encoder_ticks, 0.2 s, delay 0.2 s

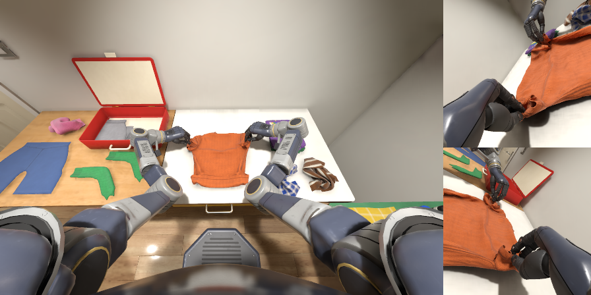R joints -20 41 57 69 21 -94 -88, 574 -141 840, 15 26 -95, 47 83 30, 0, tips 18 52 120, 26 58 126, 4 52 125, -13 48 122, -27 50 109. L joints -3 39 47 53 34 -89 -98, 592 184 798, 22 -36 -91, -45 78 -42, 0, tips 13 -45 123, 22 -51 126, 4 -48 125, -12 -47 122, -27 -49 109. Torso joints 579. Base. Head 0 54. Camera 107 0 1430, 58 0 -82, 0 -100 0
1822,2518,2698,2835,2289,976,1041,0,18,52,120,26,58,126,4,52,125,-13,48,122,-27,50,109,2013,2494,2579,2648,2440,1039,936,0,13,-45,123,22,-51,126,4,-48,125,-12,-47,122,-27,-49,109,579,0,0,2048,2049,2667

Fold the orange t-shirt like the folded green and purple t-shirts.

1911,2507,2718,2742,2343,979,937,0,20,74,106,20,35,116,5,44,120,-13,48,122,-27,50,109,2013,2495,2579,2648,2440,1039,936,0,20,-79,103,18,-28,114,5,-39,120,-12,-47,122,-27,-49,109,579,0,0,2048,2050,2667
